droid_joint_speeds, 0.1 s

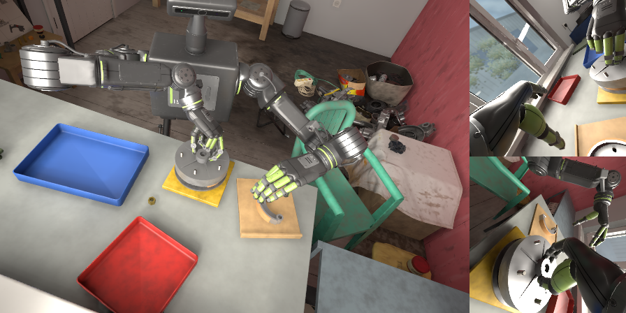R joints 119 20 -89 132 -106 68 -137, 328 46 113, 39 -15 -91, 34 94 0, 34, tips 16 22 124, 24 71 125, 7 71 125, -10 40 59, -21 40 53. L joints 56 48 -14 99 102 -82 -33, 490 217 172, 28 -38 -88, -28 84 -46, 96, tips 15 12 123, 21 -106 124, 4 -106 125, -13 -107 122, -28 -104 102. Torso joints 229. Base. Camera 853 12 733, -64 16 -76, 4 99 16

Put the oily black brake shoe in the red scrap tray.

[0.17, 0.05, 0.21, -0.16, 0.38, 0.05, -0.24, 0.80, 0.000, 0.000, 0.000, 0.000, 0.000, 0.000, 0.000, 0.000, 0.000, 0.000, 0.000, 0.000, 0.000, 0.000, 0.000, 0.00, 0.00, 0.00, 0.00, 0.00, 0.00, 0.00, 0.00, 0.000, 0.000, 0.000, 0.000, 0.000, 0.000, 0.000, 0.000, 0.000, 0.000, 0.000, 0.000, 0.000, 0.000, 0.000, 0.000, 0.000, 0.000, 0.00]
